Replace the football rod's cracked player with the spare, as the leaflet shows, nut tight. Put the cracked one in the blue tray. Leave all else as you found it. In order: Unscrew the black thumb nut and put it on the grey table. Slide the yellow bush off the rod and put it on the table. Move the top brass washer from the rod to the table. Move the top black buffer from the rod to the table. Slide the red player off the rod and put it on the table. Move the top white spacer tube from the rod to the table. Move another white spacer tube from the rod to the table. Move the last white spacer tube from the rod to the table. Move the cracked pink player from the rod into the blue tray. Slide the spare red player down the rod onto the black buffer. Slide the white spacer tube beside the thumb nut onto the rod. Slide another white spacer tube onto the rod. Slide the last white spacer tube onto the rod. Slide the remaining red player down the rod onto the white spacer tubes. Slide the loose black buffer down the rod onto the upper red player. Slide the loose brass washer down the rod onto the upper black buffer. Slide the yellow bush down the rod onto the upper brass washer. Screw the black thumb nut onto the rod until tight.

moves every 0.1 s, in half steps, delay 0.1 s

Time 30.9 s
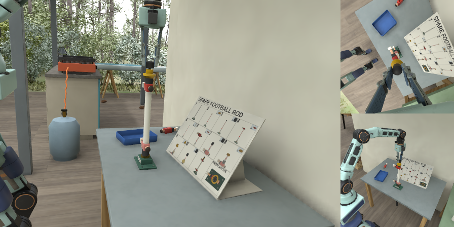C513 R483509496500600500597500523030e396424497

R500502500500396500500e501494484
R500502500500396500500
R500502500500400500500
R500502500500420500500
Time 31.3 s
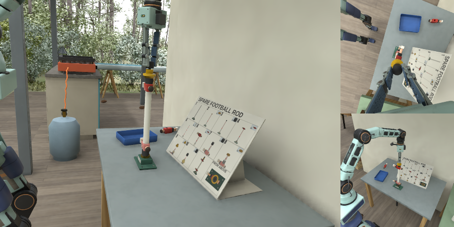C513 R483508496500600500552500585030e396423493

R500502500500444500520
R500502500500470500500
R500502500500490500500
hold
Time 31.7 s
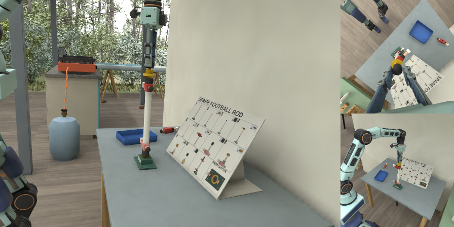C513 R483508496500600500519500598030e397423490

hold
hold
hold
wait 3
R500500500500534500500
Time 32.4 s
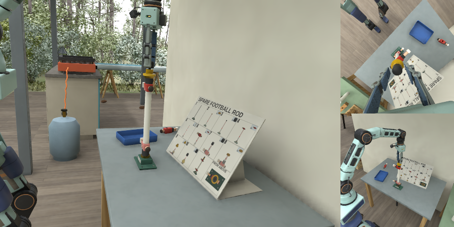C513 R483509496500600500518500598050e397423490

R500500500500570500500
R500500500500588500500e498504524
R500500500500598500500
R500500502500602500500
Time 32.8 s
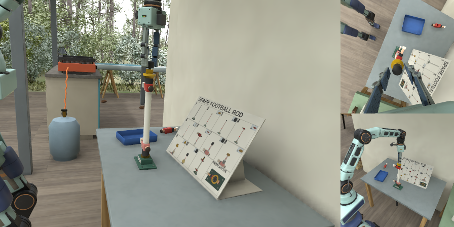C513 R483509496500600500558500581050e396423493

R500500500500604500500
R500500500500604500500
R500500500500604500500
R500500500500602500500e500508524
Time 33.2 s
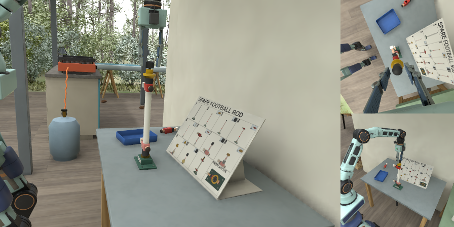C513 R483509496500600500599500515050e396424497

R500500500500604500500
R500500500500604500500
R500500500500604500500
R500500500500602502500
